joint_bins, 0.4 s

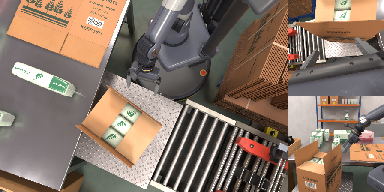R joints -36 -1 123 26 28 145, 311 244 1026, 29 47 -83, 79 -61 -7, 110. Torso joints 497. Camera 374 433 2181, -5 -13 -99, -94 34 0

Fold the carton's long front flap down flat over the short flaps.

129 145 127 101 109 155 255 128
